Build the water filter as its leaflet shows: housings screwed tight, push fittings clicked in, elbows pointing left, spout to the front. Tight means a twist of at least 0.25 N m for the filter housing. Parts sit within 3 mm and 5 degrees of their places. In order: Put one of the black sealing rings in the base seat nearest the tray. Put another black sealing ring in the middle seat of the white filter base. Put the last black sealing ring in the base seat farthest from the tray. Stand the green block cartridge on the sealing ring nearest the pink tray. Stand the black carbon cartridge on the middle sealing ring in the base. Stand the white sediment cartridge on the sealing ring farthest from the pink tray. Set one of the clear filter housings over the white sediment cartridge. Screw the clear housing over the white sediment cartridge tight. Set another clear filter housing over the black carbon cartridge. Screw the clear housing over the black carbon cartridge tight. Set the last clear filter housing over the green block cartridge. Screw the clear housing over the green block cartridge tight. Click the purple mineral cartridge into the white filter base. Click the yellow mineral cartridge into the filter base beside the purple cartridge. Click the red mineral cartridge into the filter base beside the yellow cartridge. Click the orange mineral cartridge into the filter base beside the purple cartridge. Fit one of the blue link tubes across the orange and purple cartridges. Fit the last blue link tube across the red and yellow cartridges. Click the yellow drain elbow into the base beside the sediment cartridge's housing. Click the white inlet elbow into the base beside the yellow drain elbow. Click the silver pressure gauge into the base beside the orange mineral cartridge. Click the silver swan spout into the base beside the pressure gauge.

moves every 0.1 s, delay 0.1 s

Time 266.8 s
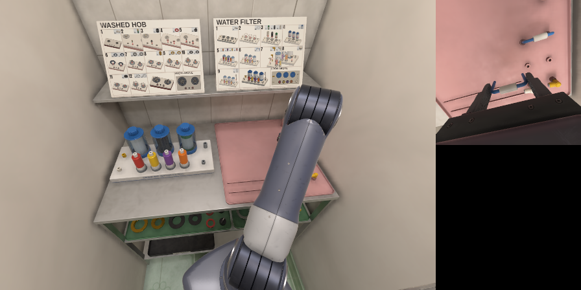C545 R581657389501600501599499510076e550552325

R447485498
R447486498
R446487498
R446487498
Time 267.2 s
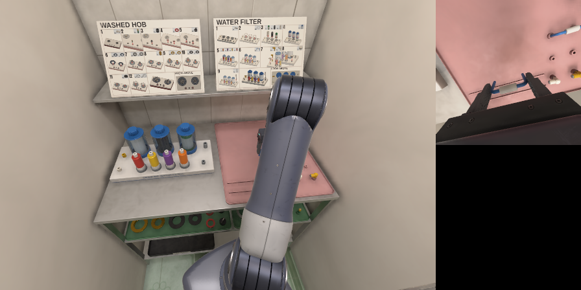C545 R554650388501600501599499510076e534544320

R447486498
R446486498
R447487498
R446487498
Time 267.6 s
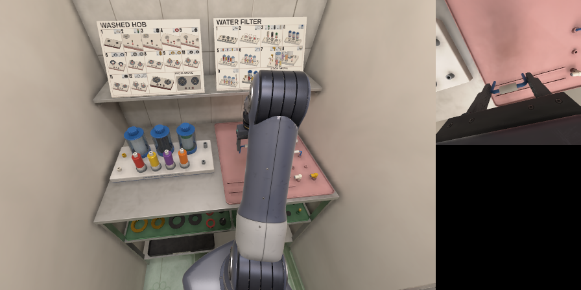C545 R530644388501600501599499510076e524540316

R447487498500499501500
R447487499
R446487499
R447487498
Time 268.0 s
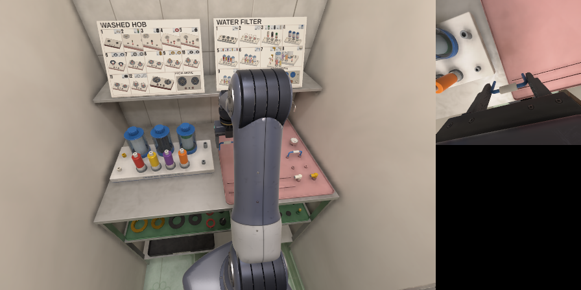C545 R509639388500600501599500511076e518539314

R446487498
R447488498
R446489498
R446491498
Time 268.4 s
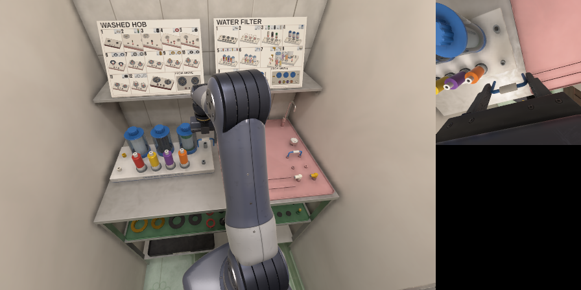C545 R486634387500600501599500511076e509540314

R446495498
R448499499
R455505499
R466510498501500500500
